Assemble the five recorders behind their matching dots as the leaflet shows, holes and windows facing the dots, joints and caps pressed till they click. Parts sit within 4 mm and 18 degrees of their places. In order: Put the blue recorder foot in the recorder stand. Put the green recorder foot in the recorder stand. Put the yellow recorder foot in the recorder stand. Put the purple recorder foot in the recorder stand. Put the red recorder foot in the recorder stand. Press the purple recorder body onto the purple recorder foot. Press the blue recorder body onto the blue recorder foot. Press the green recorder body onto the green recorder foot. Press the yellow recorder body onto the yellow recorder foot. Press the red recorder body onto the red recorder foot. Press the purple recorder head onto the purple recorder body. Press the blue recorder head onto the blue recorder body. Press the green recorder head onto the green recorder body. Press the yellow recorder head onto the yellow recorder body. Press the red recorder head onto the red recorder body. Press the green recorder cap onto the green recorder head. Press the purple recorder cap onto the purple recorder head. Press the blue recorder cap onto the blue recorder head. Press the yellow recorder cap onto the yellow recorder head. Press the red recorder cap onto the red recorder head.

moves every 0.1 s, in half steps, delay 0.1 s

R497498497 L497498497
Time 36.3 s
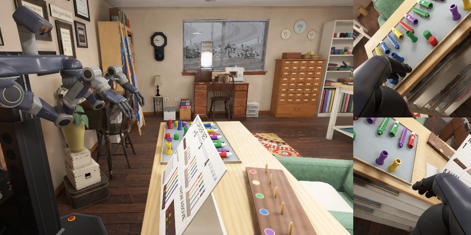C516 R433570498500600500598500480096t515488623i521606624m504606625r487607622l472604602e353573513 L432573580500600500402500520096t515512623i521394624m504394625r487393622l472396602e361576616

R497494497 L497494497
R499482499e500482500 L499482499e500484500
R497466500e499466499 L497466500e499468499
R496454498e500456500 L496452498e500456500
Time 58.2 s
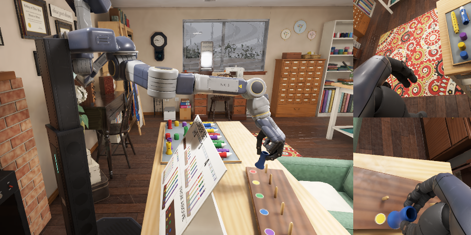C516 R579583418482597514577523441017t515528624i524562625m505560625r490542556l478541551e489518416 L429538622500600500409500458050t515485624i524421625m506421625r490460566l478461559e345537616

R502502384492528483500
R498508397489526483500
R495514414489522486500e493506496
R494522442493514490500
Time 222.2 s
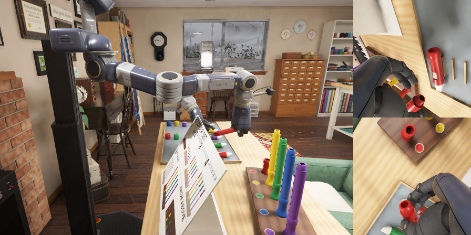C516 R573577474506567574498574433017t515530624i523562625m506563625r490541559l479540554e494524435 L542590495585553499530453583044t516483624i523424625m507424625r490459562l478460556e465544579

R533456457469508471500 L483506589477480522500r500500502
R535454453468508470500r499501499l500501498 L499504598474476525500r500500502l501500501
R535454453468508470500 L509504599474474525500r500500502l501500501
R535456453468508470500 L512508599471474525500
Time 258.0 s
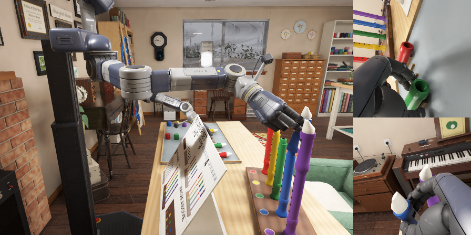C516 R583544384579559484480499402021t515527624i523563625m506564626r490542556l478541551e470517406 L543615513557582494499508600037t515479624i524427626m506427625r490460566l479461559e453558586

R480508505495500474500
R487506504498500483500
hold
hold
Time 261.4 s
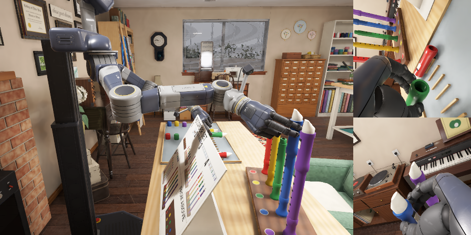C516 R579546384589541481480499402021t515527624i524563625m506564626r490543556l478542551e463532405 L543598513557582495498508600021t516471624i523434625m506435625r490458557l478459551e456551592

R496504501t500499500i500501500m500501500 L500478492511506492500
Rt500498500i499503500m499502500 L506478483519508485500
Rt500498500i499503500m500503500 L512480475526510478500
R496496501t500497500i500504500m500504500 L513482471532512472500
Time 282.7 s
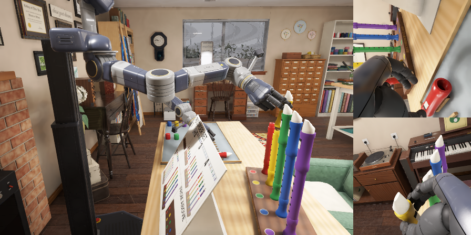C516 R591540423579560486482500402021t515528624i523563625m506564625r489543556l478542551e487521423 L543605485570572496499507600044t515482624i523424625m506424625r490460566l479461560e465544574

L493496501
hold
hold
hold
R501502501501502507500 L494514500t500497500i500501500m500501500
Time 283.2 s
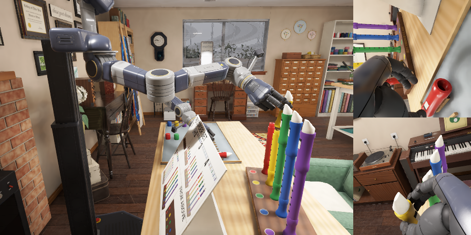C516 R591540423579560486482500402021t515528624i523563625m506564625r489543556l478542551e487521423 L543604485570572496499507600044t515482624i523424625m506424625r490460566l479461560e465544574

R504508502503502514500 L494530500t501488498i500506499m500506498r500500498l500500499
R501508501503502511500 L496536501t500497500i500502500m500502500r499500500l500501500
R499508501 L496534501t501488498i500507499m500506499r500500498l500500499
R494504500 L494528500t499504501i500500501m500499501r500500501l500500501
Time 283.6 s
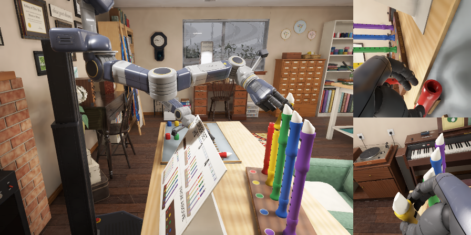C516 R592542423574565486481501402021t515528624i523563625m506564625r489543556l478542551e489520426 L543610485570572496499507600033t516475623i523427625m506428624r490460565l479461559e465545572

R491504503 L494516500
R491502503499500499500 L494506503
R490502504499500496500
R487502504497500489500
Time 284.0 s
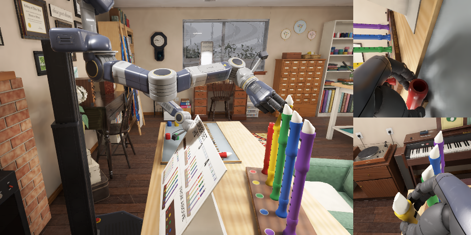C516 R592543423574565486481501402021t515528624i523563625m506564625r489543556l478542551e489521425 L543615485570572496499507600036t515478624i523428626m506427625r490460566l478461560e464548569

R483502502498500483500
R480504502496500476500e481520480
R479506504495500474500
R486506505496500484500
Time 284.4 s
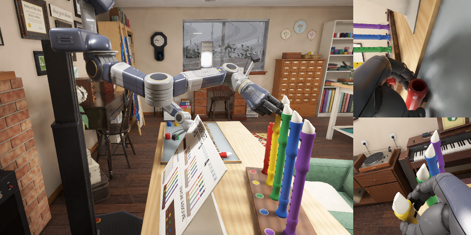C516 R589544423582555484480501402021t515528624i523563626m506564625r489543556l478542551e485525421 L543615485570572496499507600037t515479624i523427626m506427625r490460566l478461560e464548569

hold
hold
R496508501499500496500t502527490i498486495m500487494 Lt500496500i500506499m500504500
R491514503500500492500t503530488i498484494m500486493e493526501 L494500500t500495500i500507499m500505500
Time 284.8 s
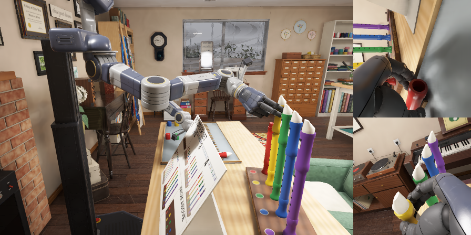C516 R588544424586549483480500402021t515528624i523563626m506564625r489543556l478542551e483527420 L543615485570572496499507600037t515479624i523427626m506427625r490460566l478461560e464548569

R491518503500500494500e494532506 Lt500495500i500501500m500505500
R497518503t502530488m499485494e497526508 L496500501t500496500m500505500
R500520503 Lt500496500m500505500
R501522504 L497498503t500496500m500505500
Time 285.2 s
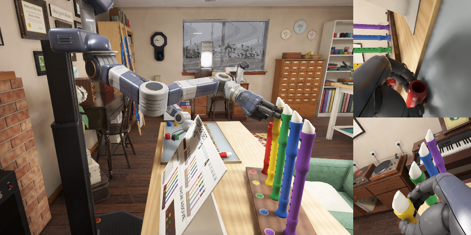C516 R587546423588544483481500402020t517528624i524563625m507564625r489543556l478542551e482532420 L542615485570571496499507600028t515473624i523429626m506433625r490460566l478461560e464548569

R503524503 Lt501495499i500505499m500503499l500500499
R501524501 L499496501t502484495i499511497m499508496r500500498l501500498
R501520501 L499490499t503473490i498516496m499513494r500500497l501500497e508484500
R500518503 L499484501t503472489i499514496m499516493r500500497
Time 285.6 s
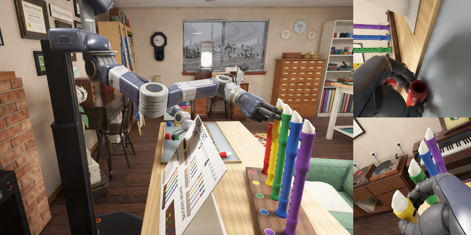C516 R587547424588543482480500402020t518529624i525563626m508564625r489543556l478542551e482533421 L542615485570572495499507600023t515470624i523432625m506434626r490460566l479461559e464548569

R499510501 L499470501t502475491i499511497m500515494r500500497l501500497
R499504501 L499458501t501481494i499508498m500512495r500500497
R499498501 L500448500r500500497l500500498e509478521
R497492503 L499442501r500500497l500500498
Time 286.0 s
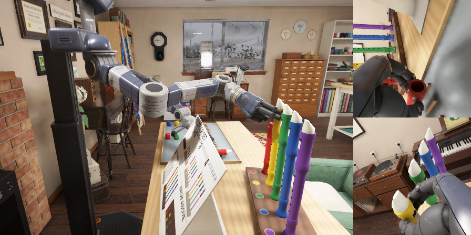C516 R587547424588544482480500402020t518528624i524563626m508564625r489543556l478542551e482533421 L542609485570572496499507600021t516470624i523433625m506435625r490460561l479461555e466544572

R496488501 L496452501l500500498
R496486501 L494464500r500499497l500499498
L492480500
L494492503
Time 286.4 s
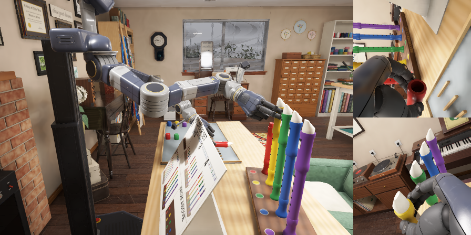C516 R587546424588545483480500402020t516528624i524563625m507565625r489543556l478542551e482532420 L543599485570572496499507600021t516470624i523433625m506435625r490460558l479460553e467541576

L496498501t500481493r500499499l500499499
hold
hold
Lr499499499l500499499
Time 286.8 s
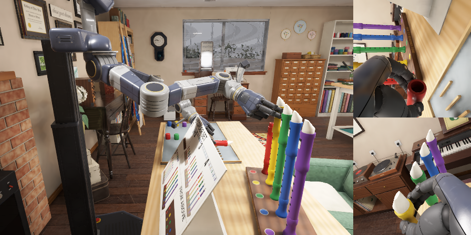C516 R587545424588545483480501402020t516528624i524563625m507565625r489543556l478542551e482532420 L543599485570572496499507600021t515470624i523433625m506435625r490459557l478459552e467541576

R496500501t500515496i499491498m499492497 L496492501503500497500
R496506501t501500500i500499500m500499500 L499482501510500493500
R496506501t500499500i500501500m500501500 L504478504517502486500
Rt500498500i500503500m500503500 L511478506526504481500
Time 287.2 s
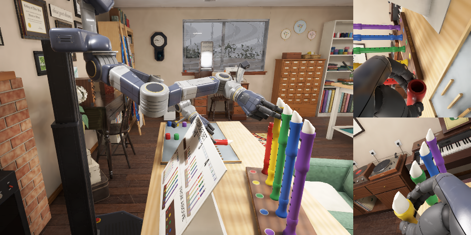C516 R587546424588545483481501402022t516527624i525563626m507565625r489543556l478542551e482533420 L543597485571570498499504600021t515470624i523433625m506435625r490458556l478458551e467540576

R496498501t500498500i500504500m500504500 L518480507534506475500
R494496503t500493500i500509500m500508500r500499502l500499501 L524484510537506472500
R486486503t499486500i499516500m500515500r501497503l501497503 L527486513539506471500
R470468506r500498506l500499504 L529488513539508471500
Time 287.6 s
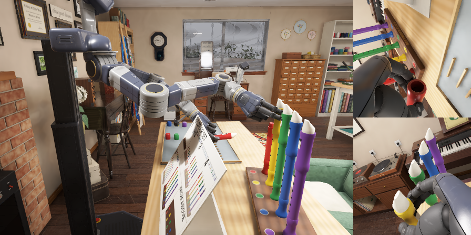C516 R587547424588545483480500402031t516523624i524569626m507570625r490542556l478542551e482533420 L548592487583555510502480598021t515470624i523433625m506435625r490458556l478458551e469537572

R456460517503498503500m499507500r500499504l501499503e488488481 L529488513539508471500
R446464533505496509500l500501504e490486484 L528488515537506470500
R449484554511490517500r500500502l501499504e500492497 L525492515536506471500t500479493m500513495r500499500
R467510573519486529500r500500502l501499504e515494513 L524496513532506475500t499481494i500507499m500512495
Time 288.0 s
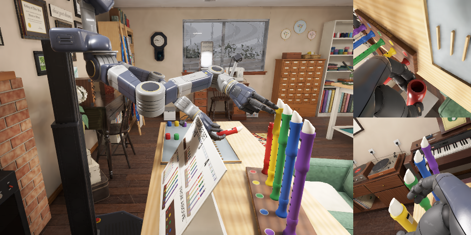C516 R579540427587548485482502402055t515511624i524582626m506582626r490540562l478540556e479531417 L556589490593531518499452588021t515470624i523433625m506435625r490458556l478458551e470534566

R484528582522482537500r500500502e526496527 L522494512526504481500
R491536583522482537500r500500502e530498535 L520494512519502488500
R493538582522482537500r500500502e532498539 L513494507510502493500
R493538582522482540500e533496543
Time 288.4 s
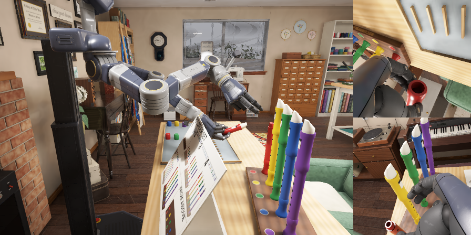C516 R574546445573568504492514401056t515511624i523582626m506582626r490540564l479539559e483530421 L562588493597513519493436576021t514470624i524434625m507434625r490457556l478458551e470534561

R494540581522482540500e532496547 L497496503
R496542579520480539500e531496550 Lt502480493
R497544578520482539500e531496556
R498544579518482539500e533494563
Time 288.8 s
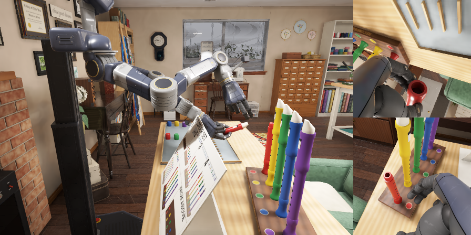C516 R572556463548584525499529404056t515511624i523582626m506582626r490540566l479539560e490529431 L562587493597512519493435575021t514470624i524434625m507434625r490457556l478458551e470533560

R500544575516482537500e531490567
R500542564515484533500e524492563
R499538548512490524500e519490551
R499532534507494513500e512498538
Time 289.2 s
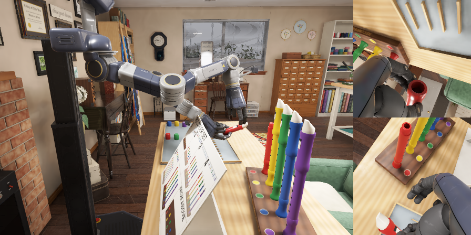C516 R572566480518589541501542409056t515511624i523582626m506582626r490540566l479539560e497528444 L562587493597512519493435575021t514470624i524434625m507434625r490457556l478458551e470533560

R498520521503496506500
hold
Lt503481493m499513494
hold
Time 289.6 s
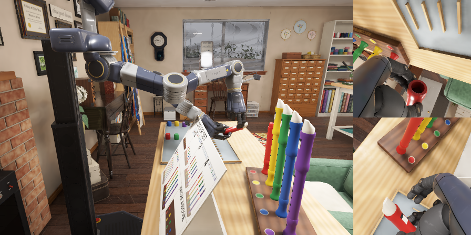C516 R572572485510589545501545411056t515511624i523582626m506582626r490540566l479539560e498528450 L562587493597512519493435575021t514470624i524434625m507434625r490457556l478458551e470534560

hold
hold
hold
L497500503
hold
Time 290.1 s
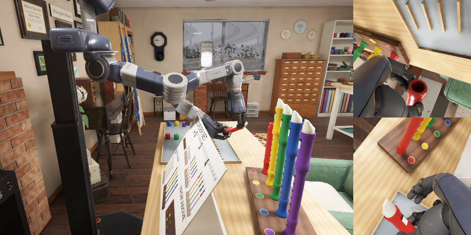C516 R572571485511589545501545411056t515511624i523582626m506582626r490540566l479539560e498528449 L562587493597512519493435575021t515470623i524434625m507435625r490457556l478458551e470534560

hold
hold
R497514506509500495500t500505500i500496500m500495500
R498530510514500492500
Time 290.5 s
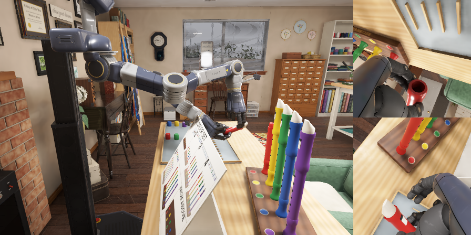C516 R572572485511588546501546411056t515511624i523582626m506582626r490540566l479539560e498528449 L562588493597512519493435575021t515470623i524434625m507435625r490457556l478458551e470534560

R500538514513500493500t500505500i500495500m500495500
R501534518510500496500t500504500i500494500m500495500
R500526517t500504500i500494500m500495500
R498518513t500504500i500493500m500495500
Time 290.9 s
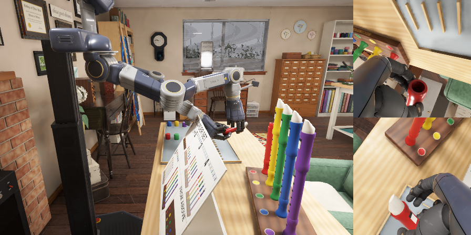C516 R573580488515583553503554416042t515517624i523575626m506575626r490540566l479539560e496534448 L562588493597512519493435575021t515470623i524434625m507435625r490457556l478458551e470534560

R497510508t500504500i500493500m500494500
R497504506t500504500i500493500m500494500
Rt500504500i500493500m500494500 L497498500
R497500503t500505500i500493500m500494500
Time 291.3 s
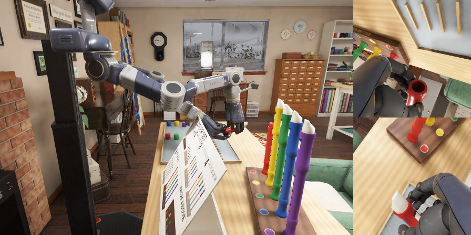C516 R573582490515583553503553416029t515522624i524566626m506567626r490540566l479539560e495536449 L562588493597512519493435575021t515470623i524434625m507435625r490457556l478458551e470534560

Rt500505500i500492499m500494500
R497498503t500502500i500499499m500500499
Rt500509498i499494498m500496498r500500499l500500499
Rt501518495i498490497m500492496r500500497l500500497
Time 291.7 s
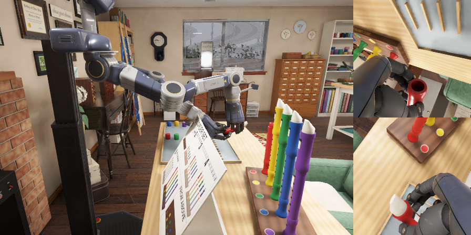C516 R573582490515583553503553416024t515524625i524563626m506565626r490540566l479539560e496536449 L563588493597512519493435576021t516470623i524434625m507435625r490457556l478458551e470534560

Rt502523492i498486495m499488495l501500497 Lt500485496i499505498m499509496
Rt502522493r500500497l501501497 L496498501t500495499i500502500m500503499
Rt502522493i498486495m499488495r500500497l501501497 Lt500501500i500499500m500499500
Rm500488496 L494500503t500502500i500498500m500498500
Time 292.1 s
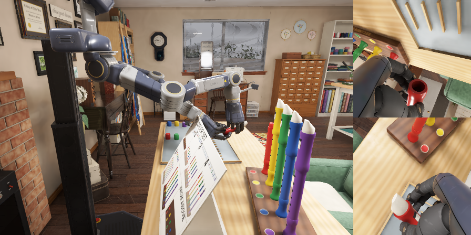C516 R573582490515583553503553416021t515526624i524561625m506564625r490540562l479539556e496536449 L562588493597512519493435575022t516471624i524433625m507435625r490457556l478458551e470534560

Rr500500497l500500498 Lt500503500i500497500m500497500
L494500503t500503500i500496500m500496500
R497496500500500497500t503523493r500501497l500500498 L490500504t499512500i500489500m500488500r500502504l500502503
R500482492499502490500 L476506507i500491500r500501504l500501503
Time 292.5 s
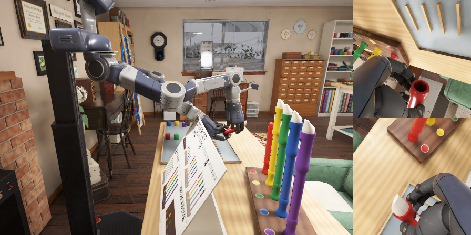C516 R573582490515583553503553416021t515526624i524561625m507563625r490540559l479540553e496536449 L562588493598512519493435576031t516475624i524429625m507430625r490457556l478458551e470534560

R503468480496506484500 L460510513i499494500r500502507l501502506e499506528
R501454469496510476500r500501499l500501499 L450500537500498500500l501500504e500502558
R497444456495514466500 L451488564496494501500r500499503l500500503e497500583
R497438442492518460500e472508439 L462476570486482508500r500500502l500500502
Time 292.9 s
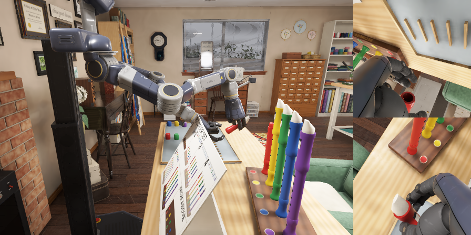C516 R575575484531581550506550414021t515526624i524561625m507563625r490541557l478540552e493537443 L553589499597512520493435576049t515485624i524421626m507421625r490460563l478460557e470535569

R499440432490522460500r499501499l500501499e470504443 L475468563477470516500r500500502
R504444424487524463500e474502456 L480466558474464519500
R513448418484524466500e481498466 L480468558473462521500l501501501
R523448417481524468500e492488477 L479466559471462519500
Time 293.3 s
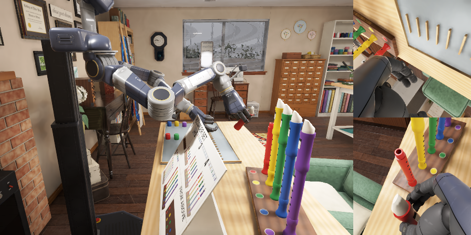C516 R577561468560572535505540409021t515526624i524561625m507563625r490542556l478542551e487538431 L548583513589528537482447583050t515485624i523421626m507421625r490459565l478460558e468534582

R531446420477526473500e503478489 L476464562471462516500
R540440426472526480500e520464506 L475464563471462516500
R547436433471526487500e531452520 L475464563471462516500
R548434451472522491500e538444533 L473464565471462514500
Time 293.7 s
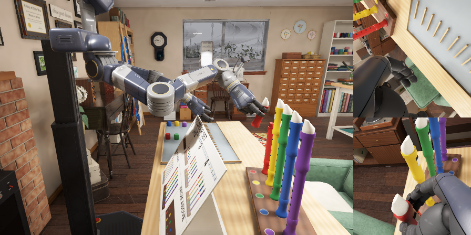C516 R586549449577563509493522403021t515526624i524561625m507563625r490542556l478542551e487534428 L542577527570549551464463586050t515485624i523421626m507421625r490459566l479461559e466534592

R542438471475518494500 L470464564471462514500
R530464488482514495500 L469462566470464512500
R518492499489508497500 L466462569470464512500
L462462570470462512500
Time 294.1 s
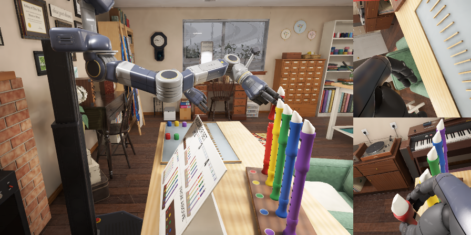C516 R595540442579560489481507402021t515526624i524561625m507563625r490542556l478542551e494524435 L535569542550568554444477580050t515485624i523421626m507421625r490459566l479461559e461535602

R499500501 L459462570469462511500
L458462571470464509500e464508546
L456460573469466508500e459506547
L453460575469466508500
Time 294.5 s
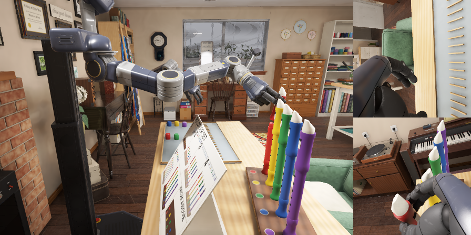C516 R595540442579560488481506402021t515526624i524561625m507563625r490542556l478542551e494524436 L526562557529583547425490565050t515485624i523421626m507421625r490459566l479461559e453537612

L449460580469464508500
Rt504524492i497488496r500501500 L443460579469466508500
L438460579469466508500
L435460579470468506500e437514535
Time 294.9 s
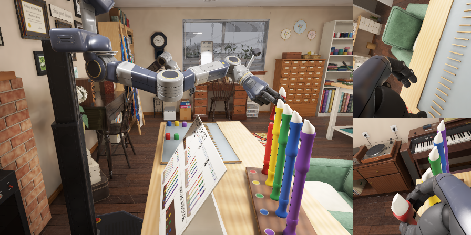C516 R595540442579560488481506402021t516526624i524561626m507563625r490543556l478542551e494524436 L514553573514594530411499545050t515485624i523421626m507421625r490459566l479461559e442541621

Rt501516496i499490497m499492497 L432460579472468505500e436508534
L428460581473468507500
L423462579474470508500
L425468566477474508500e442504520
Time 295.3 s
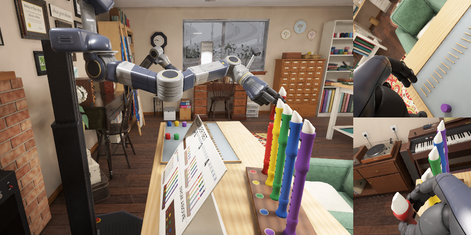C516 R595540442579560488481506402021t517526624i524561626m506563625r490543556l478542551e494524436 L499545590505599511402502522050t515485624i523421626m507421625r490459566l479461559e427544629

L432472554481478507500e439484528
L447478540490484504500e449478524
L460486525496492504500e461482518
L479494512e480486511
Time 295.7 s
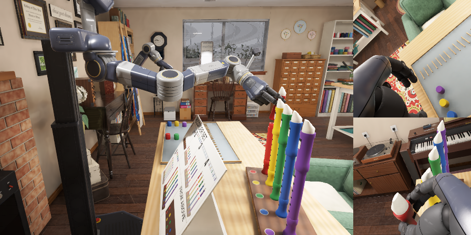C516 R595540442579560488481506402021t517525624i524561626m506563625r490543556l478542551e495524437 L485540601501600500400501507050t515485624i523421626m507421625r490459566l479461559e414543634

L493498504
hold
hold
hold
